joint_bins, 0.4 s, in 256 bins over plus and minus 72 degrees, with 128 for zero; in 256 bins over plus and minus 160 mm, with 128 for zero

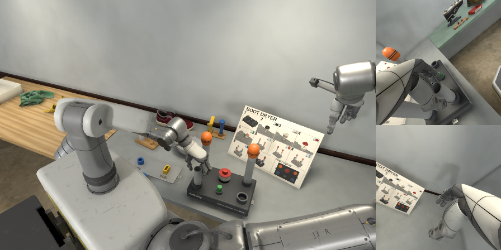R joints 94 68 -64 76 -99 80 -146, 721 -291 519, 0 0 -100, 100 -8 0, 69, tips 12 8 134, 26 93 135, 7 94 135, -11 43 71. L joints 45 59 -59 132 64 -55 4, 501 112 167, 2 0 -100, -28 96 -1, 51, tips 13 -18 134, 26 -84 136, 7 -85 135, -11 -45 67. Torso joints 760. Base. Camera -64 -377 993, 58 55 -60, 69 -73 -1

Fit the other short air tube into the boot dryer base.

128 128 128 128 128 128 128 171 128 128 128 128 128 128 128 128 128 128 128 128 133 131 131 132 135 125 130 125 128 128 128 128 128 128 128 128 128 128 129 129 128 128 128 128
